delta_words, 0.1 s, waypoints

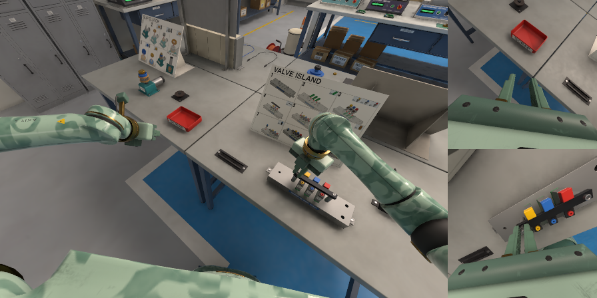R 260 509 300, -1 100 0, 57 1 -82, 9. L -252 424 407, 9 77 64, 99 1 -15, 30. Base. Camera 600, 0 78 62, 100 0 0

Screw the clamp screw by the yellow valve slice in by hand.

R right 2 tipnear 1 cw 53 tipright 1 close 9 L right 0 ccw 1 B500500500
